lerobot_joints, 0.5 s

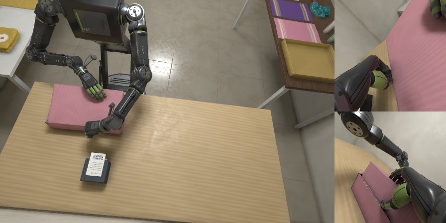R joints 28 32 -64 128 0 -45 49, 387 59 125, 34 47 -81, 64 52 57, 72, tips 17 4 124, 21 91 125, 4 90 125, -12 86 121, -28 87 109. L joints 63 15 -55 46 96 -70 -71, 596 52 68, 1 -17 -99, -9 98 -17, 0, tips 14 -40 124, 21 -50 125, 4 -49 125, -13 -51 122, -27 -53 109. Torso joints 435. Base. Camera 910 390 1082, -43 5 -90, -8 99 10
{"right_j1.pos": 28.4, "right_j2.pos": 31.6, "right_j3.pos": -64.2, "right_j4.pos": 127.8, "right_j5.pos": -0.1, "right_j6.pos": -45.5, "right_j7.pos": 49.0, "right_grip.pos": 75, "right_thumb_x.pos": 16.7, "right_thumb_y.pos": 3.6, "right_thumb_z.pos": 124.4, "right_index_x.pos": 21.1, "right_index_y.pos": 91.1, "right_index_z.pos": 125.2, "right_middle_x.pos": 3.7, "right_middle_y.pos": 89.5, "right_middle_z.pos": 124.8, "right_ring_x.pos": -12.2, "right_ring_y.pos": 85.6, "right_ring_z.pos": 121.4, "right_little_x.pos": -27.9, "right_little_y.pos": 87.2, "right_little_z.pos": 109.4, "left_j1.pos": 62.6, "left_j2.pos": 15.1, "left_j3.pos": -54.7, "left_j4.pos": 45.6, "left_j5.pos": 96.3, "left_j6.pos": -69.8, "left_j7.pos": -71.0, "left_grip.pos": 0, "left_thumb_x.pos": 14.4, "left_thumb_y.pos": -40.1, "left_thumb_z.pos": 124.0, "left_index_x.pos": 21.3, "left_index_y.pos": -49.6, "left_index_z.pos": 125.5, "left_middle_x.pos": 3.9, "left_middle_y.pos": -49.4, "left_middle_z.pos": 124.6, "left_ring_x.pos": -12.7, "left_ring_y.pos": -51.2, "left_ring_z.pos": 121.8, "left_little_x.pos": -27.3, "left_little_y.pos": -53.1, "left_little_z.pos": 109.3, "t1.pos": 435.0, "forward.pos": 0.0, "left.pos": 0.0, "turn_left.pos": 0.0}

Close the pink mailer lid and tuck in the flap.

{"right_j1.pos": 32.6, "right_j2.pos": 31.2, "right_j3.pos": -66.3, "right_j4.pos": 129.2, "right_j5.pos": 5.0, "right_j6.pos": -52.4, "right_j7.pos": 49.3, "right_grip.pos": 90, "right_thumb_x.pos": 16.4, "right_thumb_y.pos": -6.3, "right_thumb_z.pos": 123.8, "right_index_x.pos": 21.1, "right_index_y.pos": 99.3, "right_index_z.pos": 125.1, "right_middle_x.pos": 3.7, "right_middle_y.pos": 100.9, "right_middle_z.pos": 124.7, "right_ring_x.pos": -12.2, "right_ring_y.pos": 96.4, "right_ring_z.pos": 121.4, "right_little_x.pos": -28.0, "right_little_y.pos": 96.2, "right_little_z.pos": 106.3, "left_j1.pos": 62.5, "left_j2.pos": 15.3, "left_j3.pos": -54.7, "left_j4.pos": 46.1, "left_j5.pos": 96.3, "left_j6.pos": -69.8, "left_j7.pos": -70.7, "left_grip.pos": 0, "left_thumb_x.pos": 15.3, "left_thumb_y.pos": -43.6, "left_thumb_z.pos": 123.0, "left_index_x.pos": 21.2, "left_index_y.pos": -48.1, "left_index_z.pos": 124.5, "left_middle_x.pos": 3.9, "left_middle_y.pos": -49.1, "left_middle_z.pos": 124.4, "left_ring_x.pos": -12.7, "left_ring_y.pos": -51.6, "left_ring_z.pos": 121.8, "left_little_x.pos": -27.3, "left_little_y.pos": -53.6, "left_little_z.pos": 109.3, "t1.pos": 434.4, "forward.pos": 0.1, "left.pos": 0.1, "turn_left.pos": 0.0}
